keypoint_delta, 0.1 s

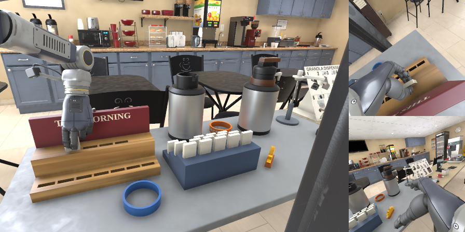R 474 124 371, -53 58 62, 58 -28 77, 96, tips 15 -12 123, 21 106 124, 4 106 125, -13 107 122, -28 104 102. L -292 301 513, -23 94 24, -31 -31 90, 13, tips 15 -31 124, 24 -59 126, 6 -60 125, -10 -43 56, -22 -42 51. Base. Camera 1173, 1 39 92, 100 -2 0

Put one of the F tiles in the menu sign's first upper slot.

R500500499500499500500499500 L502483497494492516501502494t500508500i500490500m500491500r500502504l501502502 B500500500
